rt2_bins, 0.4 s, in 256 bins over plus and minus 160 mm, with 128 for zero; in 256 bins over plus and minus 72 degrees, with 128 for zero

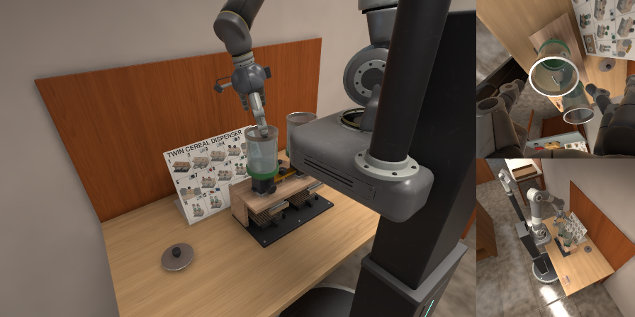R 359 90 408, -8 -20 -98, 87 -50 3, 120, tips 0 -73 176, 30 124 157, 0 70 178, -30 124 157. Base. Camera -226 524 678, 76 -44 -48, -54 -84 -8

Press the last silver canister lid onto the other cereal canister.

0 132 176 134 131 126 128 98 128 137 128 128 128 128 128 115 128 128 128 128 128 128 128
